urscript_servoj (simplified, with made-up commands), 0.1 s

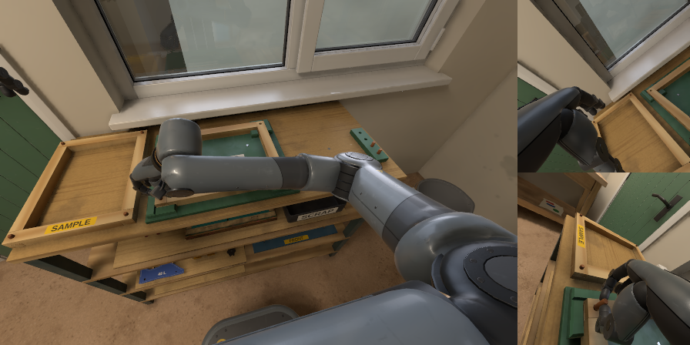R joints 57 25 -62 112 45 -68 31, 472 160 51, 2 5 -100, 50 86 5, 0, tips 17 35 107, 25 55 108, 6 45 64, -13 42 57. L joints 35 82 4 123 81 -96 41, 511 327 305, 0 0 -100, -100 0 0, 96, tips 17 13 122, 29 -106 123, 6 -107 125, -18 -107 121. Torso joints 497. Base. Head -14 50. Camera 125 -18 488, 62 -15 -77, -24 -97 0
right: servoj([0.9940, 0.4363, -1.0795, 1.9537, 0.7907, -1.1900, 0.5360])
right: rq_move(255)
right: set_thumb([0.017, 0.035, 0.107])
right: set_index([0.025, 0.055, 0.108])
right: set_middle([0.006, 0.045, 0.064])
right: set_ring([-0.013, 0.042, 0.057])
left: servoj([0.6036, 1.4376, 0.0691, 2.1397, 1.4102, -1.6799, 0.7173])
left: rq_move(0)
left: set_thumb([0.017, 0.013, 0.122])
left: set_index([0.029, -0.106, 0.123])
left: set_middle([0.006, -0.107, 0.125])
left: set_ring([-0.018, -0.107, 0.121])
set_torso([0.497])
set_base([0.000, 0.000, 0.0000])
set_head([-0.2431, 0.8736])

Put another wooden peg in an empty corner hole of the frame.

right: servoj([0.9912, 0.4354, -1.0829, 1.9509, 0.7869, -1.1860, 0.5353])
right: set_thumb([0.018, 0.040, 0.105])
right: set_index([0.025, 0.049, 0.105])
right: set_middle([0.006, 0.045, 0.063])
right: set_ring([-0.013, 0.043, 0.057])
set_base([0.000, 0.000, 0.0001])
